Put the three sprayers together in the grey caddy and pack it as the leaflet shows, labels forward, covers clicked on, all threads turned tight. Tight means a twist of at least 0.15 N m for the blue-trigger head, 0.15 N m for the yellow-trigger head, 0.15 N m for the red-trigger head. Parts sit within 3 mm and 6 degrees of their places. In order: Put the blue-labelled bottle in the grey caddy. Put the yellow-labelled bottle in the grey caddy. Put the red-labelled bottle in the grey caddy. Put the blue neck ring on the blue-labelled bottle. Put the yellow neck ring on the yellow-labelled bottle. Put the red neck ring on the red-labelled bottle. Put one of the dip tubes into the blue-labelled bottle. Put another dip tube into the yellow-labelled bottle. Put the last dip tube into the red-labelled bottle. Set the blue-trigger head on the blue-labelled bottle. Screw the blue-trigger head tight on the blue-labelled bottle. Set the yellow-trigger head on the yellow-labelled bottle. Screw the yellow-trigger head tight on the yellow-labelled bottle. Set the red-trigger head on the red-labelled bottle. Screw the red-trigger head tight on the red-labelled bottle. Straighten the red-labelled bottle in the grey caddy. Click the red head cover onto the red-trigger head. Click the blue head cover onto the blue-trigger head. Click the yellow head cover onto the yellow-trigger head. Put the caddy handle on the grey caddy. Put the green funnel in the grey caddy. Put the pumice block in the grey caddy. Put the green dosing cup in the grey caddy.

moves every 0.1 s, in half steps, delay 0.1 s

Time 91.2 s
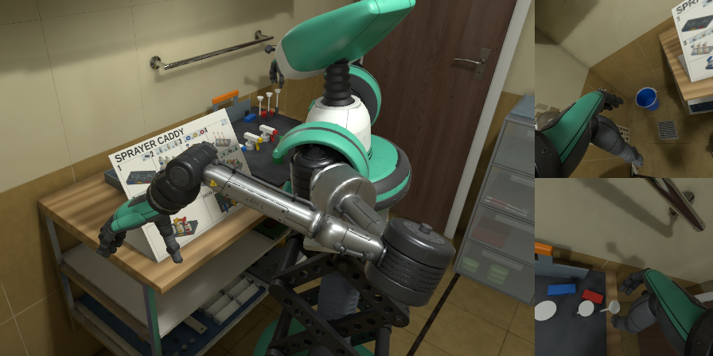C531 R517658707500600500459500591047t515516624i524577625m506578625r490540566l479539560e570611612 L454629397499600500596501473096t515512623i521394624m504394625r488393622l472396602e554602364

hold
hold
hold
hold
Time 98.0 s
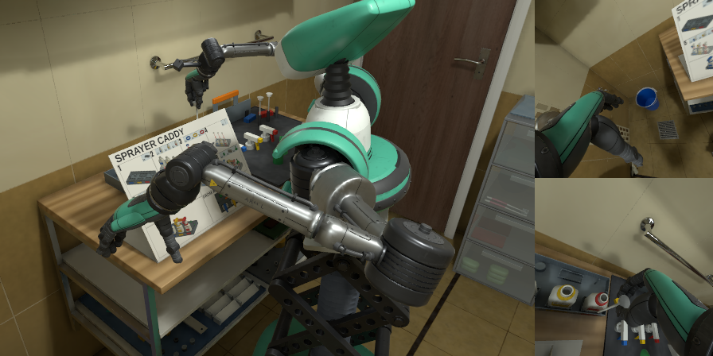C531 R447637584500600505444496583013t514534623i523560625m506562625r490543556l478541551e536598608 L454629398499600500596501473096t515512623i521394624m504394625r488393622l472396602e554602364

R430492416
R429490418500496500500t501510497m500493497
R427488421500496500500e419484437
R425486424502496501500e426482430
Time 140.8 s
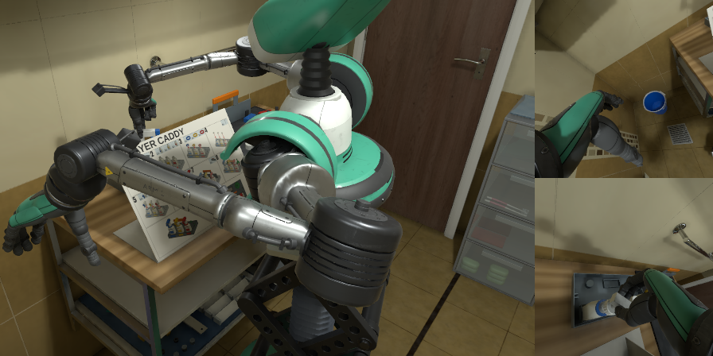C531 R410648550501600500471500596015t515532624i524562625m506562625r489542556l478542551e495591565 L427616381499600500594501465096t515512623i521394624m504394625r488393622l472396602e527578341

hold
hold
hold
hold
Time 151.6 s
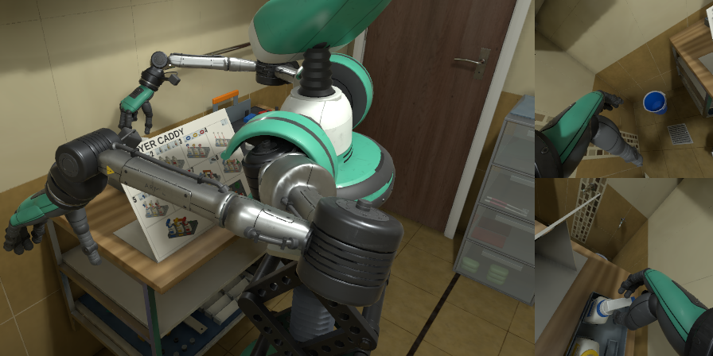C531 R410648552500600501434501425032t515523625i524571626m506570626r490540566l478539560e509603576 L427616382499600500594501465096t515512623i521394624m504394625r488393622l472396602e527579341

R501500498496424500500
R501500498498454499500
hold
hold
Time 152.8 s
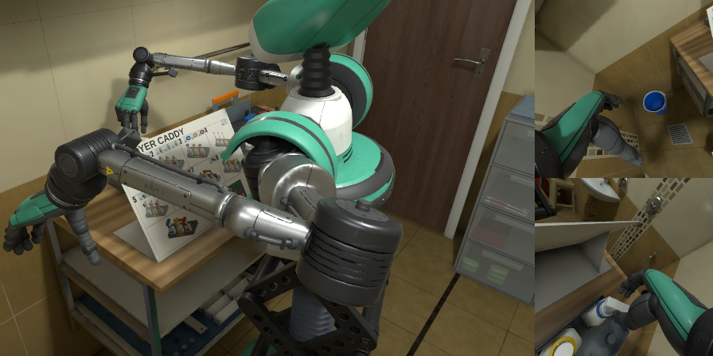C531 R410648552500600500475500403032t515524625i524571626m506570626r490540566l478539560e494604564 L427616382499600500594501466096t515512623i521394624m504394625r488393622l472396602e527579341

R500534500500482500500t500507500i500494500m500494500
R500524500502498501500t500506500i500494500m500494500
R501514498502522501500t499506500i500494500m500494500e528504533
R502506501500550500500t500501499i500493499m500499499
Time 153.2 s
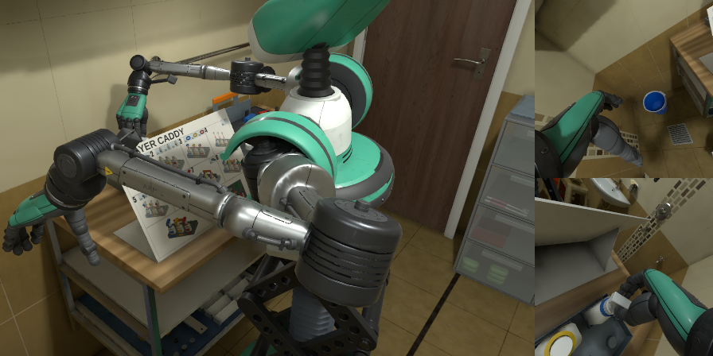C531 R410655552500600500483500402018t515531625i524563626m506563626r490540566l478539560e491606560 L427616381499600500594501465096t515512623i521394624m504394625r488393622l472396602e527579341

R503504504500582500500t501513496i499495498m500495497r500500499l500500499
R501506503502602501500t503524491i498492497m499490495r500500497l501500497
R502506501502604501500t505532487i497489495m499485493
R501504498500598500500i497488495r500500497l501501497e563476540
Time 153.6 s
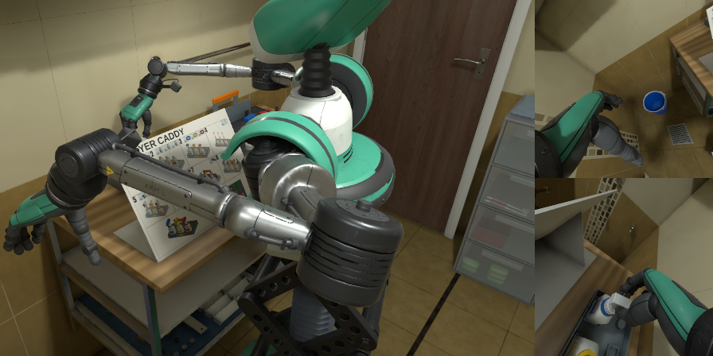C531 R410655552500600501430501428015t514532624i524561625m506563625r490540564l479539558e506606574 L427616382499600500594501466096t515512623i521394624m504394625r488393622l472396602e527579341

R501504498499594502500t505529488i498487495r500500497l501501497
R500504500501592503500
R500504500502592501500r500500497l500500498
R500504500500594500500r500501497l500500498
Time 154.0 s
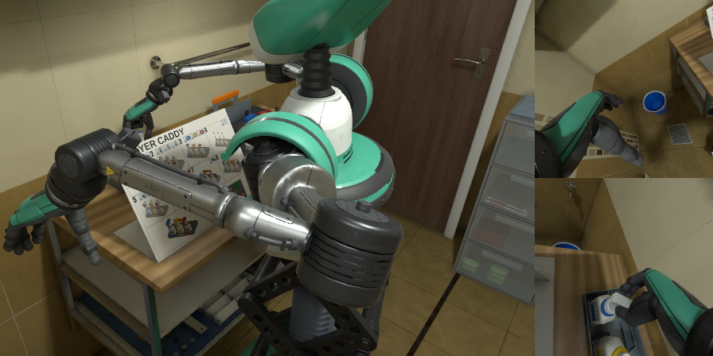C531 R410655552500600500401500487014t515533624i524561625m506563625r490540561l479540555e515601580 L427616381499600500594501465096t515512623i521394624m504394625r488393622l472396602e527579341

R500504500502598501500
R498504499503606499500r500501498l500501498
R498504499503612499500
R498502499503616499500
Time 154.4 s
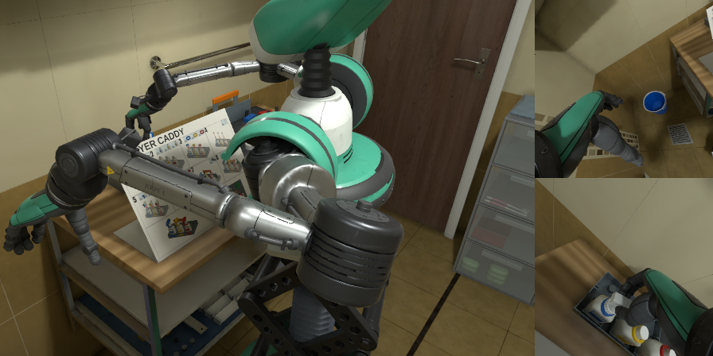C531 R410655552500600499417501556014t515533624i524561625m506563625r490541558l478540552e510600577 L427616382499600500594501466096t515512623i521394624m504394625r488393622l472396602e527579341

R498502499504616500500r500501499l500501499e417504434
R498502499504616500500
R500502500503616499500
R500502500501604498500r500501499
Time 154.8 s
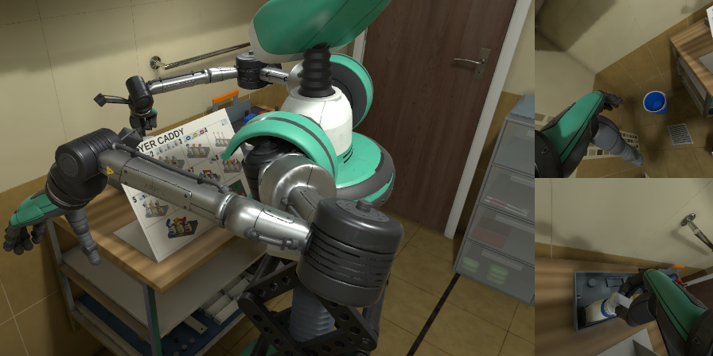C531 R410655552499600499485500599014t515533624i524561625m506563625r490542557l478541551e495602565 L427616381499600500594501466096t515512623i521394624m504394625r488393622l472396602e527579341

R500502500504582497500
R501502498504552497500e469500448
R503502499501524498500
R502500501500506500500
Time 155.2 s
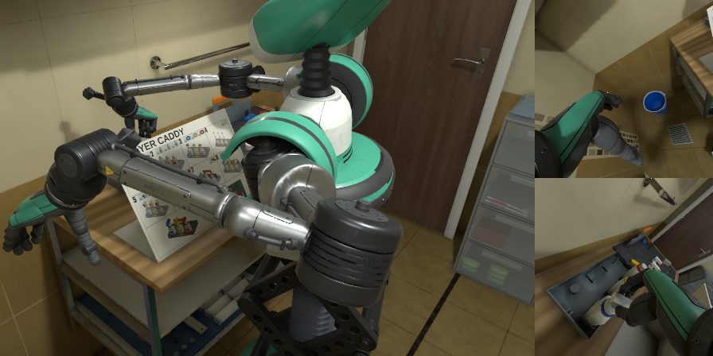C531 R410656552500600500535500594014t515533624i524561625m506563625r490542556l478542551e484604551 L427616381499600500594501466096t515512623i521394624m504394625r488393622l472396602e527579341

hold
Rt505527489m499486494
R499500502500496500500t502513496i499494498m500493498
R500498500500488500500t499500500i500501500m501500500
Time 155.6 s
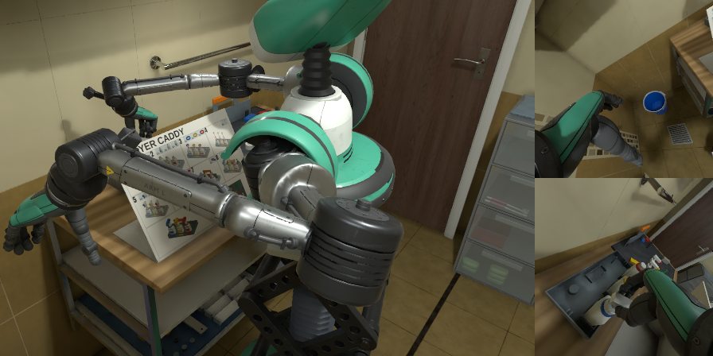C531 R410656552500600500535500594014t515533624i524561625m506563625r490542556l478542551e484604550 L427616382499600500594501466096t515512623i521394624m504394625r488393622l472396602e527578341

R500492500500482500500t500499500m500501500
R500486500500480500500t500499500i500501500m500502500
R501476503500478500500t500499500i500502500m499502500
R500464500500472500500t500497500i500503500m500503500
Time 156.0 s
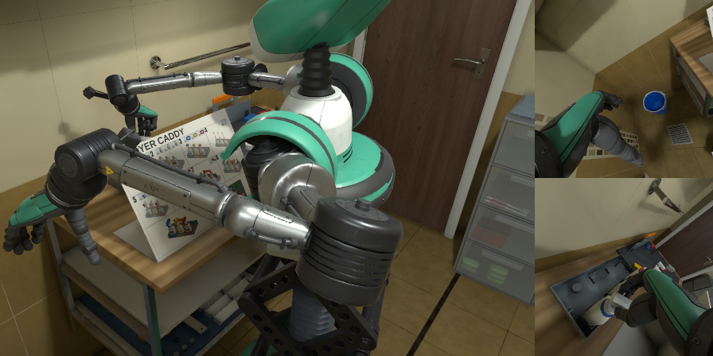C531 R410654552500600500523500597019t515530625i524564625m506565626r490542556l478542551e485603553 L427616382499600500594501465096t515512623i521394624m504394625r488393622l472396602e527578341

R500466500500460500500t500492500i500508500m500506500r500498503l500500502
R500484500498446499500i500506500m500504500r500498506l500499503
R500496500498424499500t500496500r500498506l501497504e549488557
R500500500497404501500r500500503l501498505
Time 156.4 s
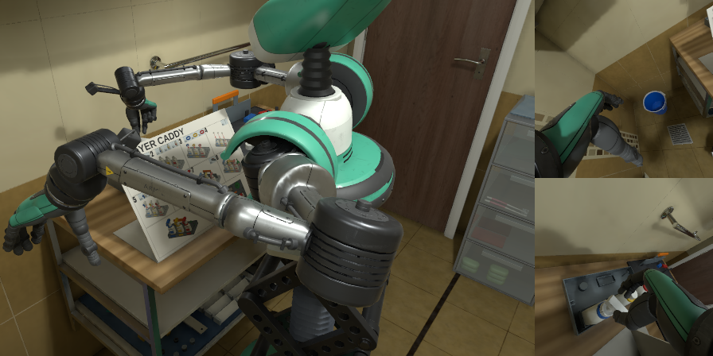C531 R410649552500600500490500599032t515523625i524570625m506570626r490540560l478541553e490600560 L427616381499600500594501466096t515512623i521394624m504394625r488393622l472396602e527578341

R502500501497390501500r500500502l500500503
R502502501497386501500i499500500r500500502l500500503e581496565
R502500501497384501500
R500500500497384501500r500500502
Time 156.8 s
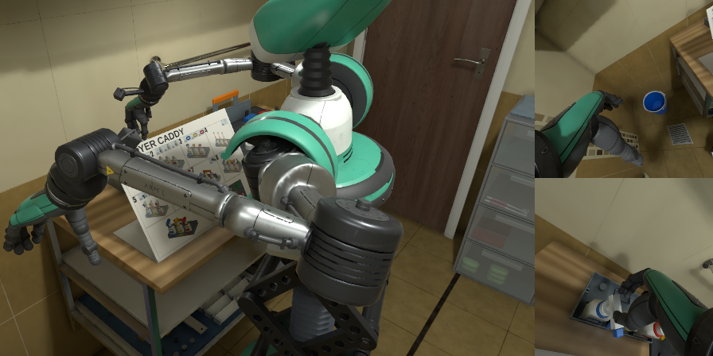C531 R410649552501600500422500563032t515523625i524571625m506570626r490540564l478539558e505599573 L427616382499600500594501465096t515512623i521394624m504394625r488393622l472396602e527579341

R500498500497390501500r500500502l500500501
R500500500497400501500
R500500500496406500500
R499498502496408500500e491512495
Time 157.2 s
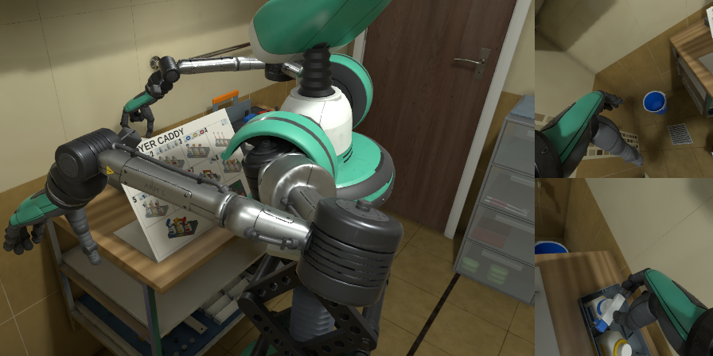C531 R410649552501600501400501491032t515523625i523571625m506570626r490540566l478539559e515600580 L427616382499600500594501466096t515512623i521394624m504394625r488393622l472396602e527579341

R497498501495408502500
R497498501496402500500
R498500499497396501500
R499500497497400501500
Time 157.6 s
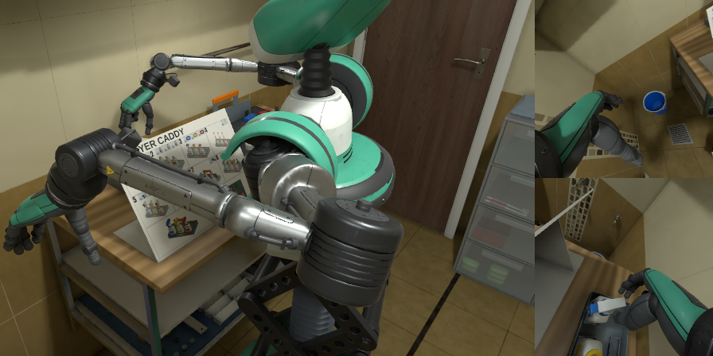C531 R410648552500600501429501430032t515523625i523571625m506570626r490540566l478539559e510604577 L427616382499600500594501466096t515512623i521394624m504394625r488393622l472396602e527579341

R501500498497416501500
R501498498498442499500
R501498498500472500500
hold
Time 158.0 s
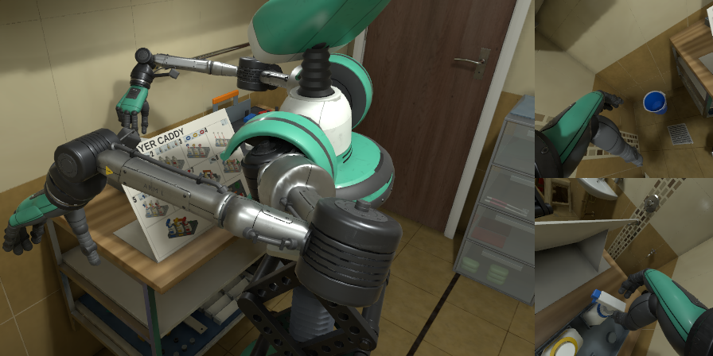C531 R410649552500600500474499404032t515523625i523571625m506570626r490540566l478539559e496605566 L427616381499600500594501466096t515512623i521394624m504394625r488393622l472396602e527579341

R502500501501500498500
hold
hold
R500516500500496500500t500506500i500495500m500494500
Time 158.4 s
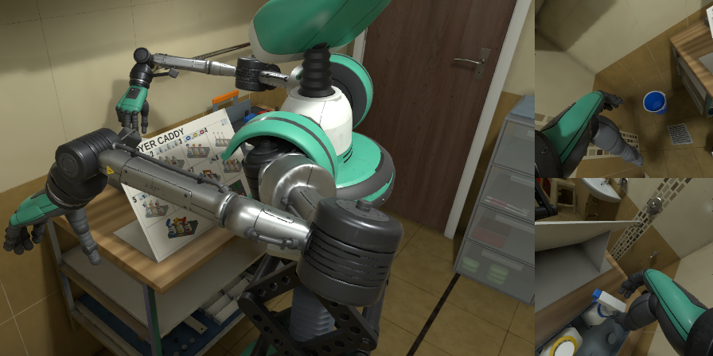C531 R410649552500600500475500403032t515523625i523571625m506570626r490540566l478539559e495604564 L427616382499600500594501466096t515512623i521394624m504394625r488393622l472396602e527579341

R502532501500492500500
R502534501t500506500i500495500m500494500e495506493
R500522500500502500500t500505500i500495500m500494500
R499512502502522501500t500505500i500495500m500494500
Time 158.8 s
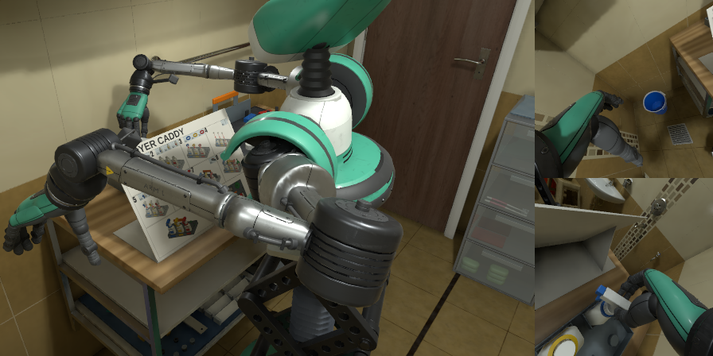C531 R410654552500600500478500402021t515529625i523565625m506564626r490540566l478539559e493606563 L427616382499600500594501466096t515512623i521394624m504394625r488393622l472396602e527579341

R502506501502548501500t500501500i500495500m500499500
R503504504502578501500i500494500m500500499
R503506504500600500500t501509498i500497499m500495498e586496565
R502504501500604500500t502520494i499494498m500488496r500500498l501500498
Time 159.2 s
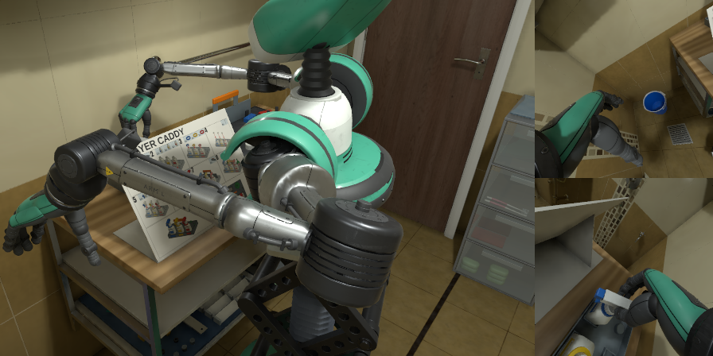C531 R410655552500600501441501419018t514529625i524560626m506563626r490540566l478539559e503607571 L427616381499600500594501465096t515512623i521394624m504394625r488393622l472396602e527579341

R501504498500598500500t504530488i498490495m499484493r500500497
R499504497501592503500t504531487i498488495m499483492l501501497
R500504500501588503500t504530488r500500497
R500502500502588501500t503529488r500500497l501500498
